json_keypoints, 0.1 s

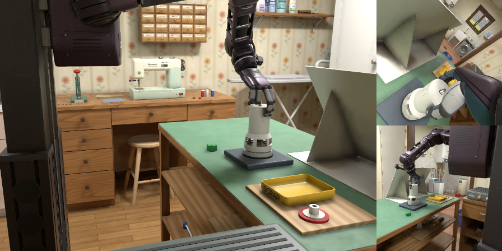R 497 -68 147, 0 1 -100, 29 -96 -1, 53, tips 13 7 104, 20 73 105, 5 73 105, -8 34 55, -18 33 50. Base. Camera 93 -977 334, 21 95 -23, 98 -21 0
{"arm": {"points": [497.2, -68.8, 267.2, 486.3, -32.9, 147.5, 507.1, -102.9, 146.9], "thumb": [12.9, 7.1, 104.3], "index": [19.9, 72.8, 105.4], "middle": [5.3, 72.7, 105.1], "ring": [-8.0, 33.7, 54.8], "little": [-17.5, 33.2, 49.8]}, "base": [0.0, 0.0, 0.000]}

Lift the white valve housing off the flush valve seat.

{"arm": {"points": [497.2, -68.9, 267.3, 488.6, -40.8, 147.5, 504.8, -95.2, 147.1], "thumb": [13.9, 31.1, 100.3], "index": [18.9, 61.8, 104.4], "middle": [5.3, 60.7, 103.1], "ring": [-8.0, 33.7, 51.8], "little": [-17.5, 33.2, 48.1]}, "base": [-0.1, 0.1, 0.000]}
